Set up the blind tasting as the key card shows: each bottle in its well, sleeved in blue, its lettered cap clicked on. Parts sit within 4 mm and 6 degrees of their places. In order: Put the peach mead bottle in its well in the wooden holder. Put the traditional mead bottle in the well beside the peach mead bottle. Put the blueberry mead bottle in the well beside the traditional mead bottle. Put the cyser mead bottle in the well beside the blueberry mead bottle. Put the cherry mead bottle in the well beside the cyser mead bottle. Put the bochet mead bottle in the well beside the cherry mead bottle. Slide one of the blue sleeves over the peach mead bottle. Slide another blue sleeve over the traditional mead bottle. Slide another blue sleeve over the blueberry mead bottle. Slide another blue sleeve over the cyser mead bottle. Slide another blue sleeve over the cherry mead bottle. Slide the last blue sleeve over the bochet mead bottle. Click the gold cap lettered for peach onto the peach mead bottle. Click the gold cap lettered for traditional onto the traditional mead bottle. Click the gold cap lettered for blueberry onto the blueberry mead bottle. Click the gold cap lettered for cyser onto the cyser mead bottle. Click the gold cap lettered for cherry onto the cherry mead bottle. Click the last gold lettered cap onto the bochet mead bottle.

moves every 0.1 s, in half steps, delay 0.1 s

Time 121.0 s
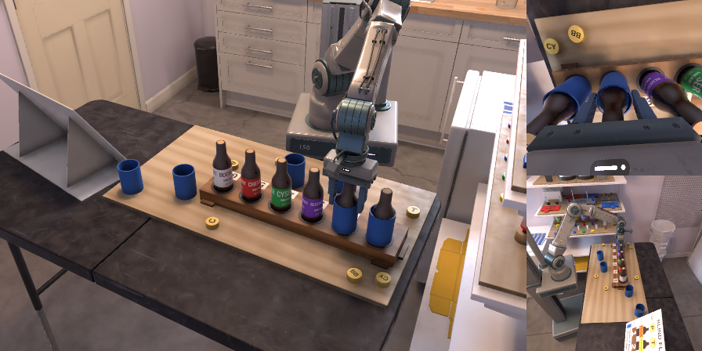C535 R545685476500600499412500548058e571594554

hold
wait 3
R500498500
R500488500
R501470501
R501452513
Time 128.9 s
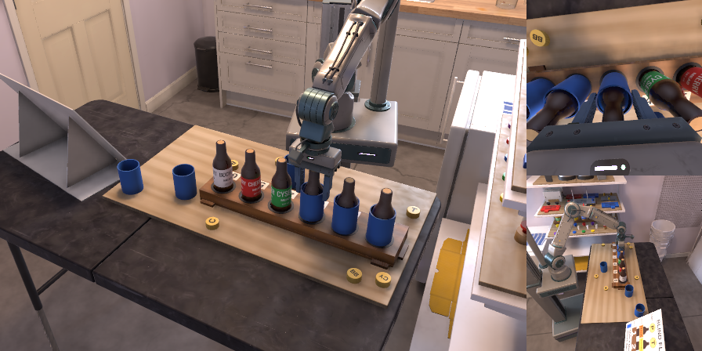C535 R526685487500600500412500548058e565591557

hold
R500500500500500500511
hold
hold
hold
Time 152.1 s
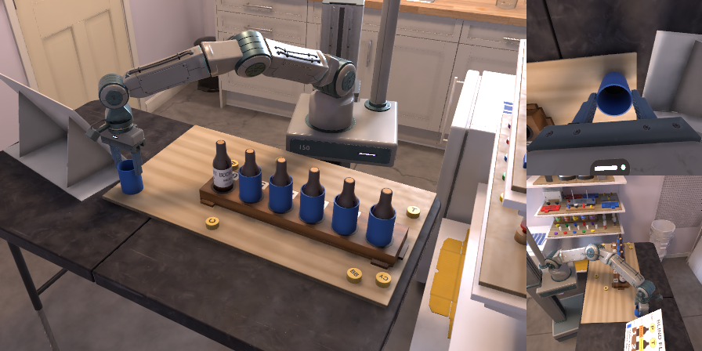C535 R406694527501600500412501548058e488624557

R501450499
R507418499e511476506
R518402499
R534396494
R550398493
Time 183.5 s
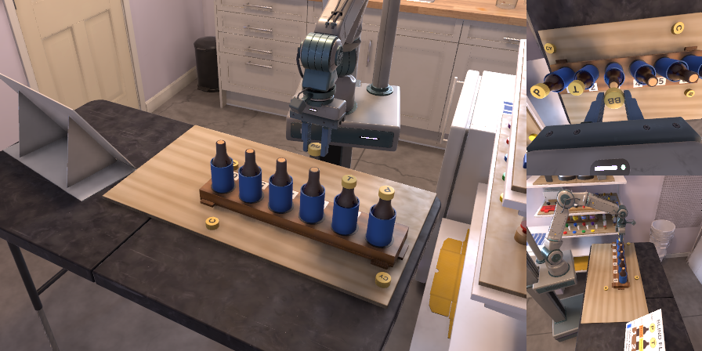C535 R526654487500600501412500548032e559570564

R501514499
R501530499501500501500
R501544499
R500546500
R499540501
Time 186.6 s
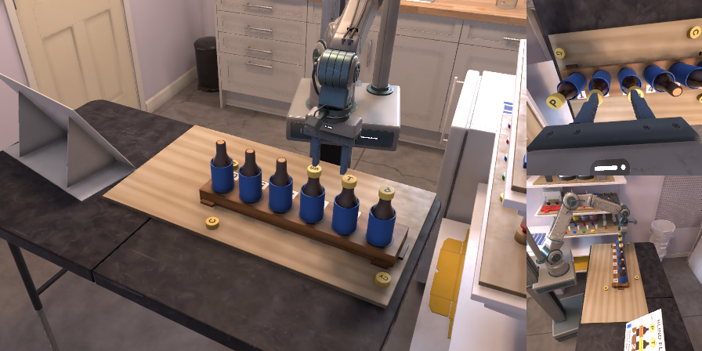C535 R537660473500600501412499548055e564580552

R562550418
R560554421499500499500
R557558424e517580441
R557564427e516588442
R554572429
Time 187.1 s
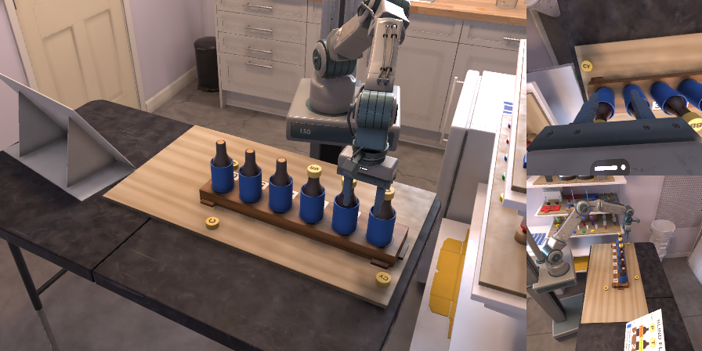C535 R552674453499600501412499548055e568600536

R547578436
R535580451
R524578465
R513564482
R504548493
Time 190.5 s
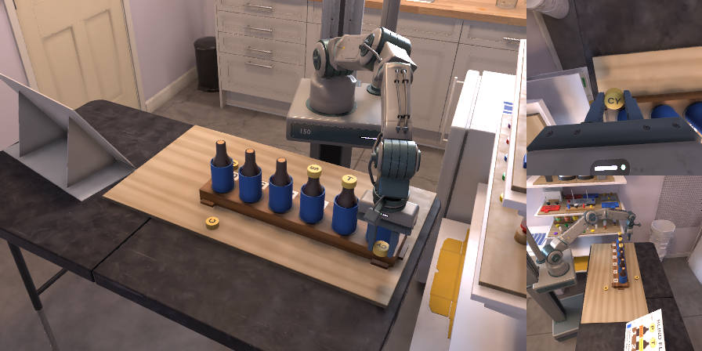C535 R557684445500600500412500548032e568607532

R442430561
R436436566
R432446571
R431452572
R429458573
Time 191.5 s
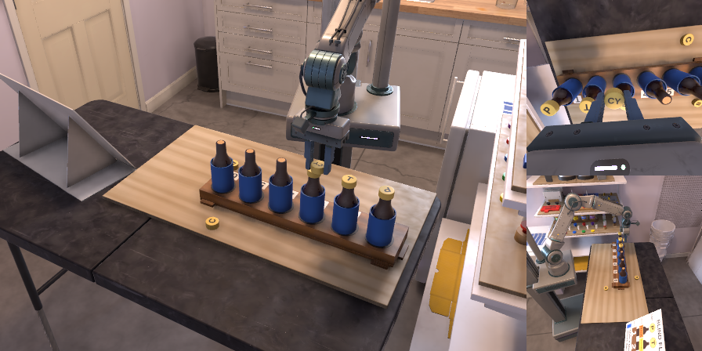C535 R524657480500600500412500548032e557574559

R433476572
R439482564e484476535
R456496547
R472508528
R486510514
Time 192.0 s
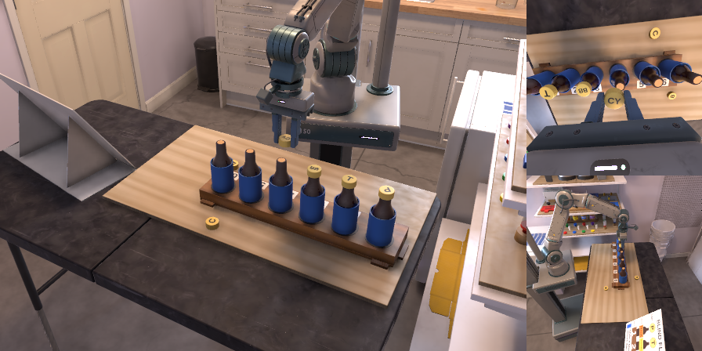C535 R509653496500600500412500548032e553568567

hold
hold
hold
R501516499
R503532500
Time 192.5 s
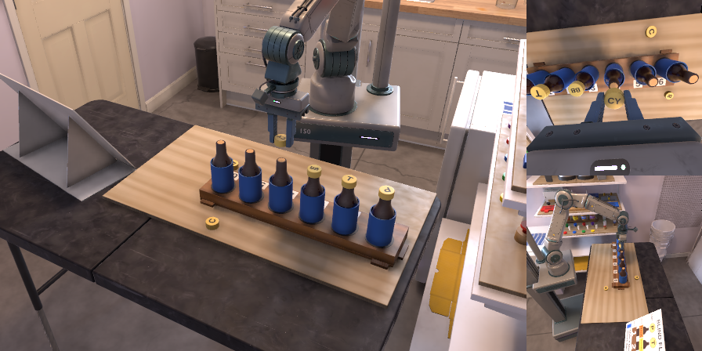C535 R508655497500600500412500548032e553568567

R503542500
R501542501
R500538500
R499532501
R500526500
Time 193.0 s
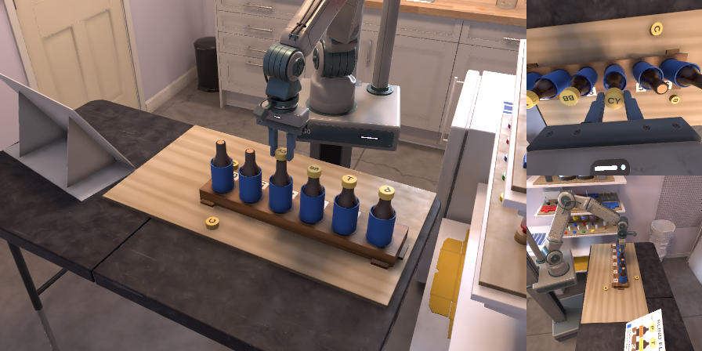C535 R508665497500600500412500548032e553570563

R500524500
R500522500
R500520500
R500514500
R500518500
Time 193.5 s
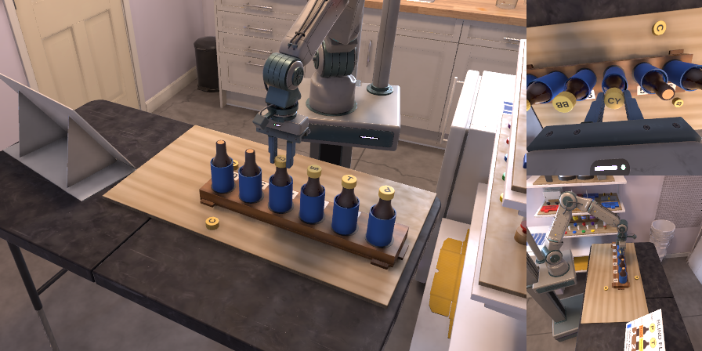C535 R508669497500600500412500548032e552571562

R500520500
R501516501
R501506501
R501496501
R501494501
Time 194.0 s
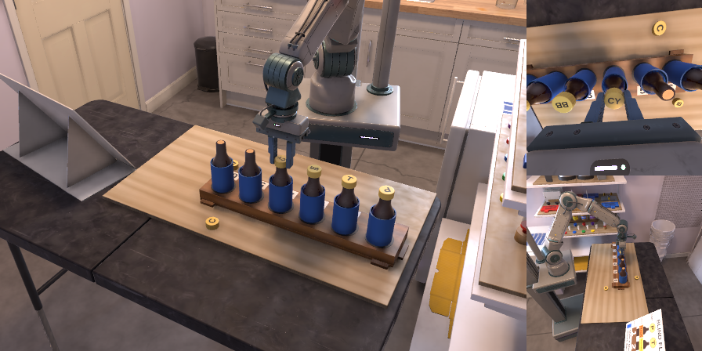C535 R508669497500600500412500548032e552571562

hold
R500494500
hold
R500496500501500501523
R500500500
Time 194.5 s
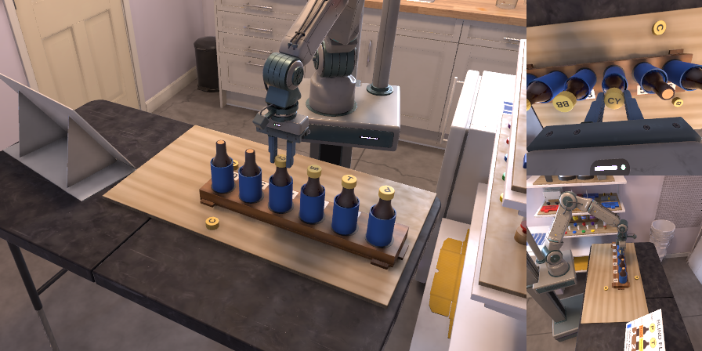C535 R508669497500600501412499548043e552571562

R501504501500500500500
hold
R500498500
R497478500500502500500
R492460497500504500500
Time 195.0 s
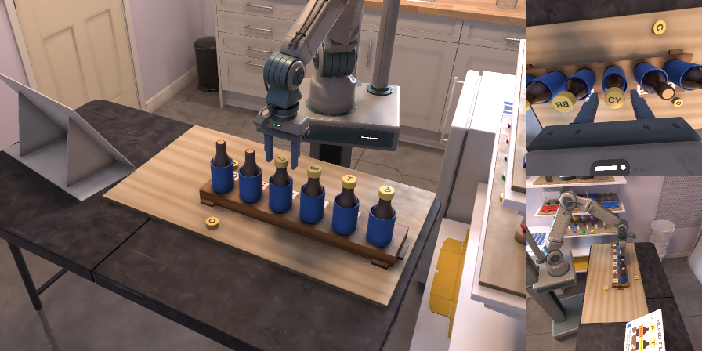C535 R508668497499600501412499548055e552571563

R475456494500512500500
R458468491500522500500
R441488489500530500500
R432504486500536500500e480530460
R428516484500538500500e475538452
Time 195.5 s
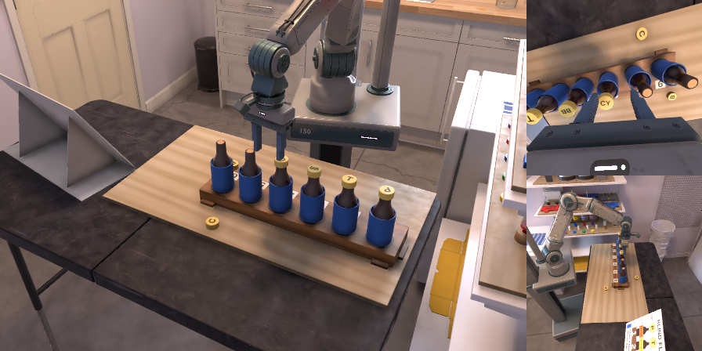C535 R497661495500600501424499565055e549574559

R426524483500538500500e469540452
R425530484500538500500e465542453
R424536486500538500500
R425546484499538501500
R428558484499538501500
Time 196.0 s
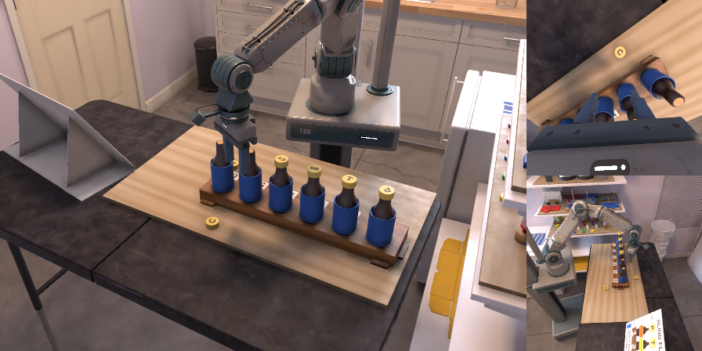C535 R478670490500600501450499587055e539585547

R435574486497534500500
R442588487499530499500
R459594490500522500500
R476590496499512501500
R492570497499504501500
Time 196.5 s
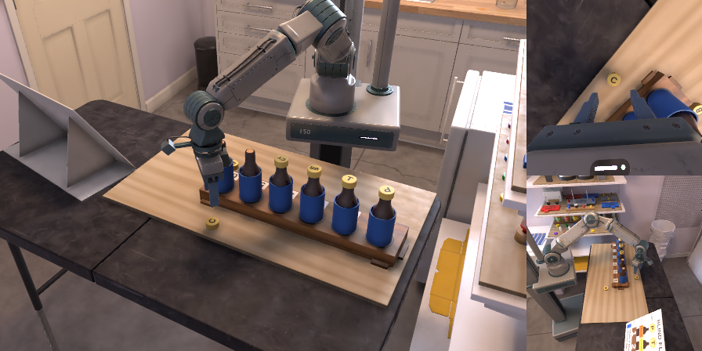C535 R465691487501600501471499596055e529600537

R497548500
R499524499
hold
hold
hold
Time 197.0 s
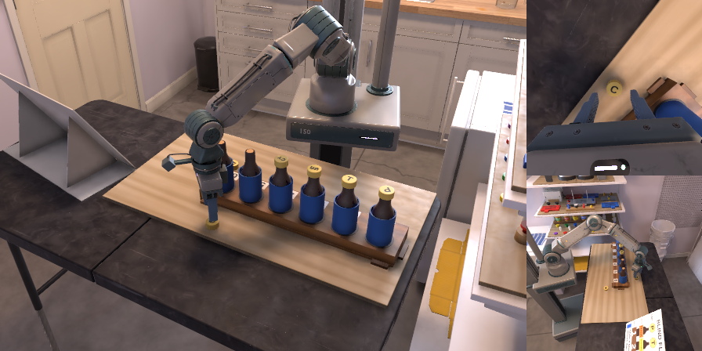C535 R465698487500600500472500596055e528603536

R501518501e504510493
R500536503
R500546503
R499542501
R500534500
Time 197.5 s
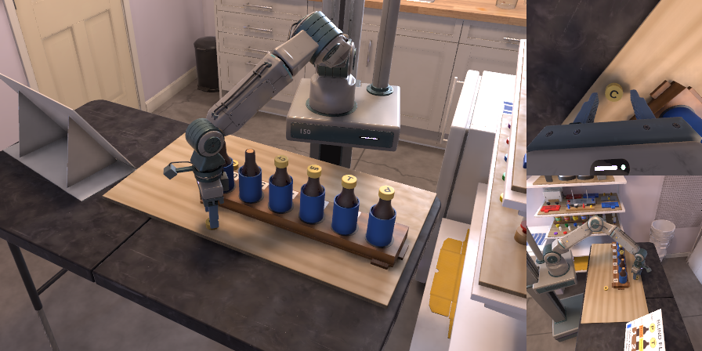C535 R465706488500600501471500596055e528607534

R500524500
hold
hold
hold
R500500500500500500460
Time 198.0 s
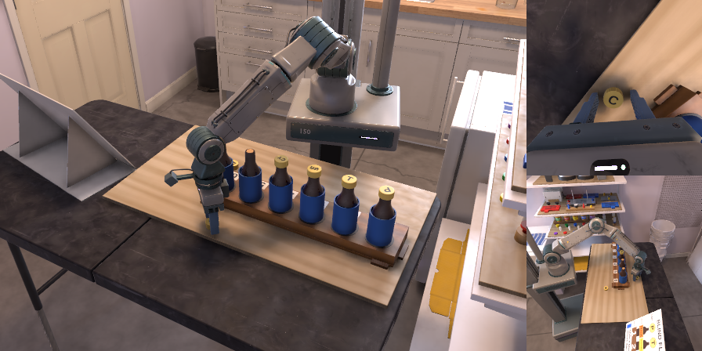C535 R465709488500600500471500596055e527608533

R500500500500500500460
R500500500500500500460
hold
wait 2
R500478500
R500454500
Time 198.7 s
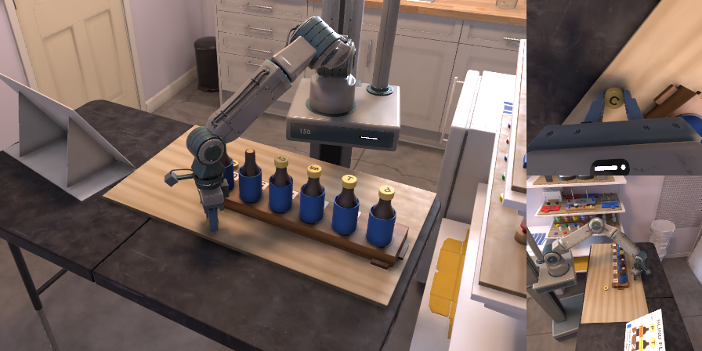C535 R465708488500600500471500596032e527608533

R503426503500498500500
R508412506500494500500
R516400510500488500500
R521398518500480500500e528440534
R530400524500472500500
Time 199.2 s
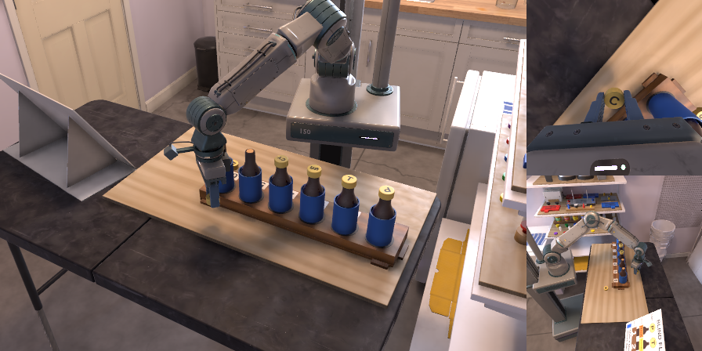C535 R467685490500600500464500593032e532595540

R537410528501468499500
R538422530501464499500
R538436533501462499500
R540446531501462501500
R541452533501464501500
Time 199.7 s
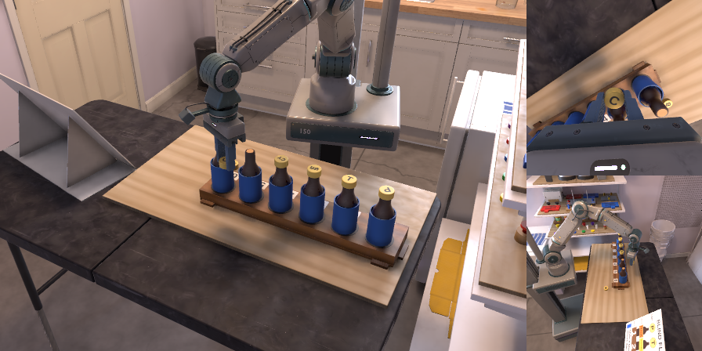C535 R477666497500600500436500577032e539579553

R541456533500464500500
R540460531501464499500
R537466528501466499500
R534472526501470499500
R525478520500476500500
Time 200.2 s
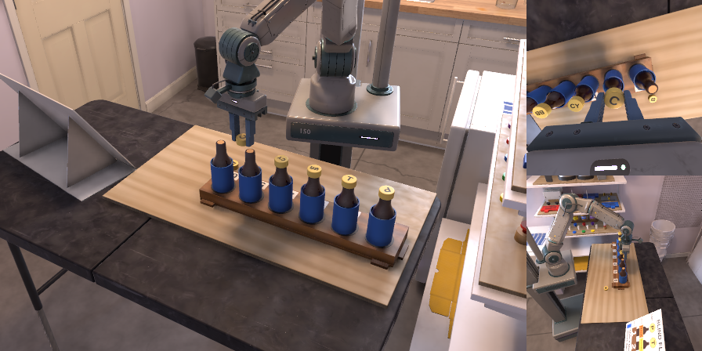C535 R487656505500600500416500555032e544570565

R517484514500484500500
R507492507500492500500
hold
R500500500
hold
R500502500
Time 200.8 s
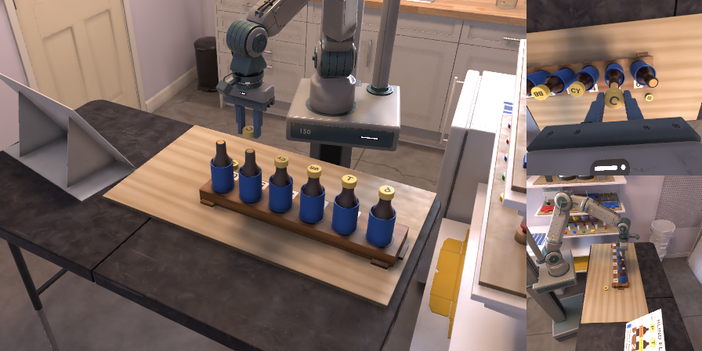C535 R489654507500600500412500548032e545568569

R500516500503500500500
R500530500
R499540499
R499542499
R499538501
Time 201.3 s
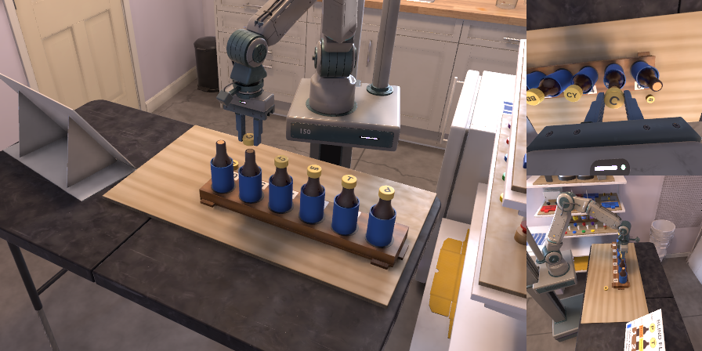C535 R489662507500600502412499548032e544570565

R500532500e503510486
R500526500e503508486
R501524501e501508487
R500522500
R499520501
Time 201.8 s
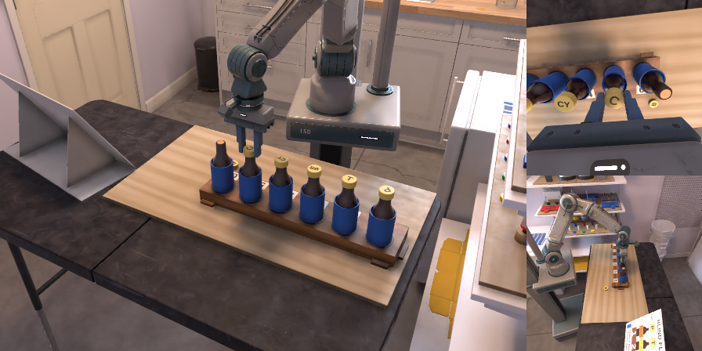C535 R489669507500600501412499548032e544572562

R500516500
R500520500
R500520500
hold
R500508500
R500498500
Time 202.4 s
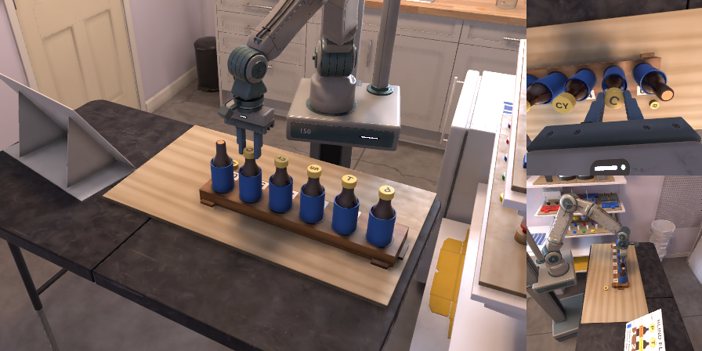C535 R489669507500600500412500548032e544572562

R500496500
hold
hold
R499496501
R500496500500500500523
R500500500
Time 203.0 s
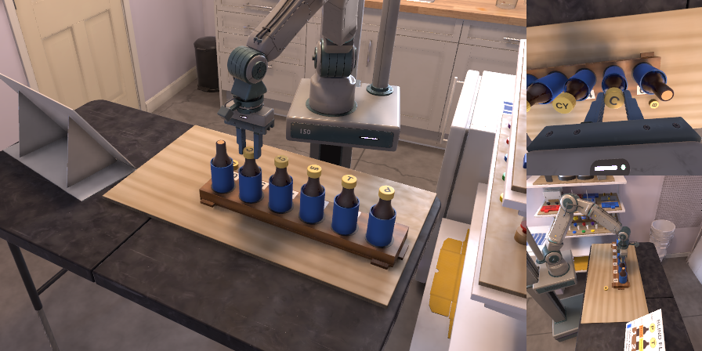C535 R489669507500600501412499548033e544571563

R501502499
hold
R500490500
R499470504
R493458521
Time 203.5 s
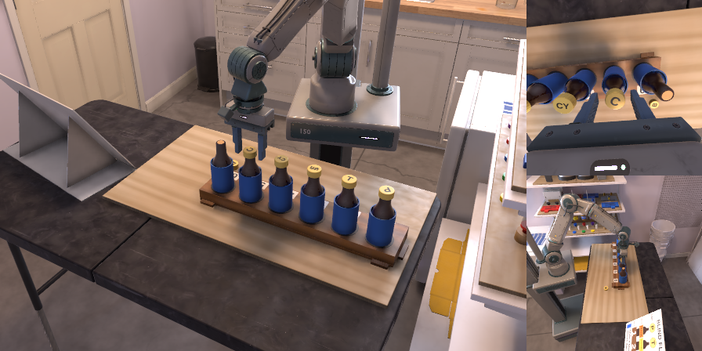C535 R489667507500600501412499548055e545571563

R487460547
R477478574
R470502592
R467524600
R469538602500500500500
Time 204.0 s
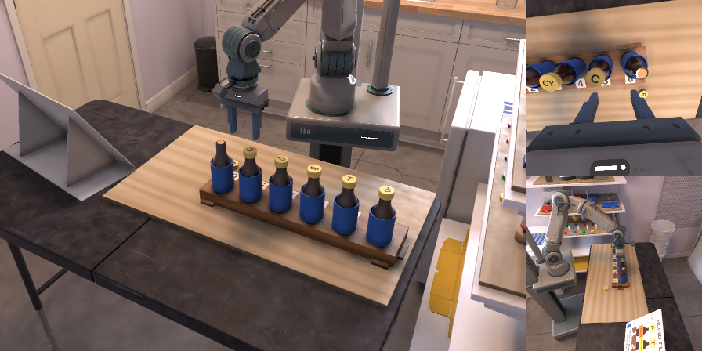C535 R484662523500600501412499548055e543565575

R469548599
R469558593
R472570582
R477582568
R484590552e465524462
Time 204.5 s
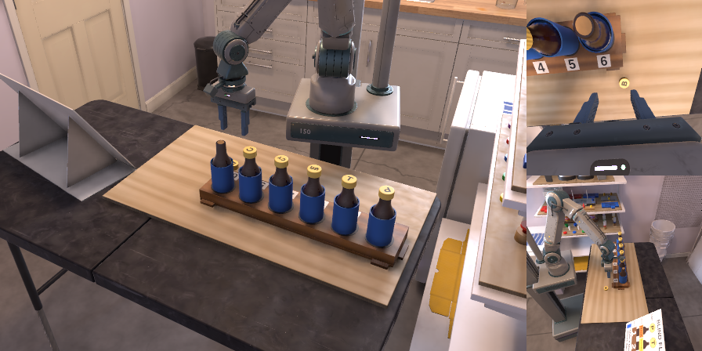C535 R476677546500600501412500548055e536565577

R490592533e462530453
R494580517e465530459
R499560507e470524470
R500536503
hold
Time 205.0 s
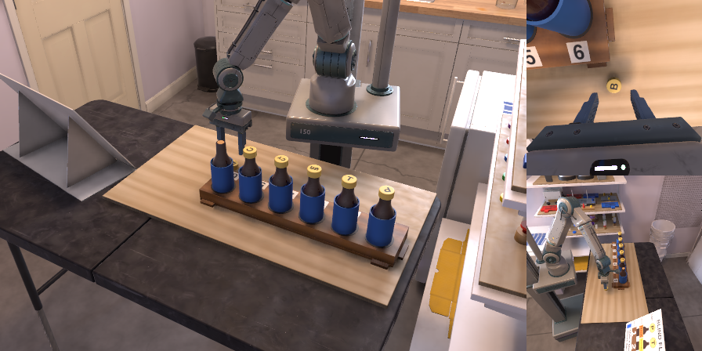C535 R474697552500600501412500548055e528571568

hold
hold
hold
R500518500
R499538499
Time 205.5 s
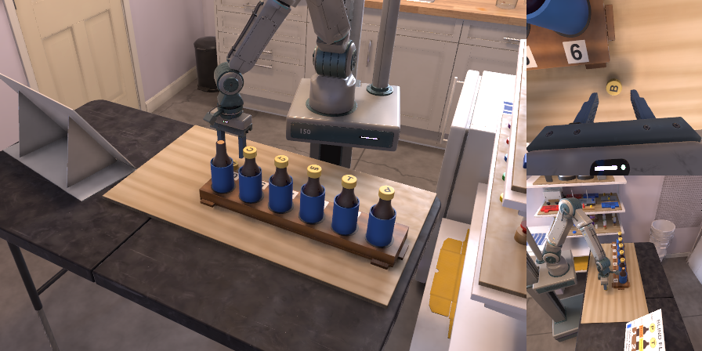C535 R474698552500600501412500548055e527572568

R499548499
R499544499
R500532503
R500522503
R500512500
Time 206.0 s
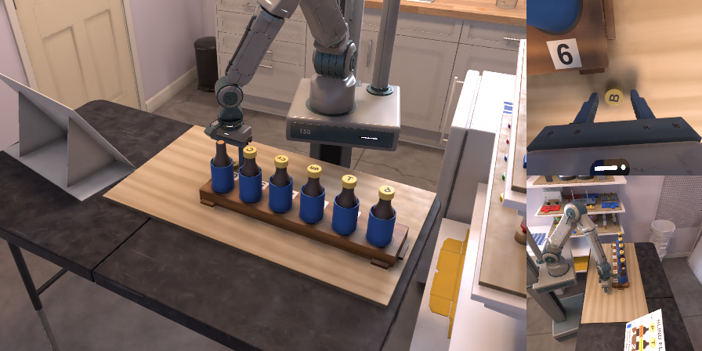C535 R474708552500600501412500548055e521576564

hold
hold
R500498500499500501460
R500498500500500500460
R500500500500500500465
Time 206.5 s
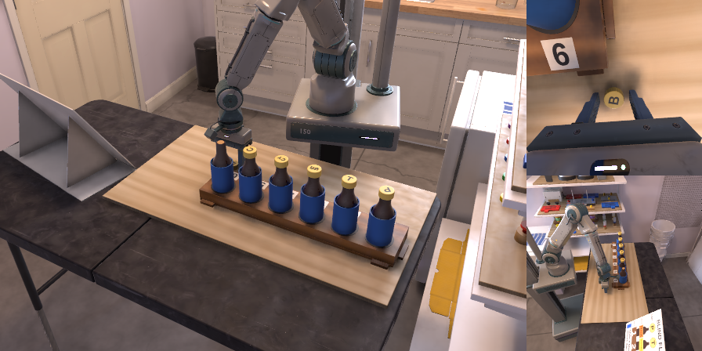C535 R474709552500600500412500548032e521577564

hold
hold
hold
R500476500
R500450497
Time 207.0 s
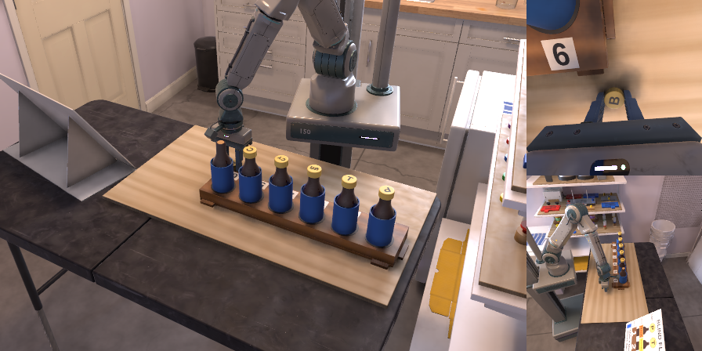C535 R474708552500600500412500548032e521576564

R501422493
R499406484
R496394470
R494394458e547472530
R494398443e538482518
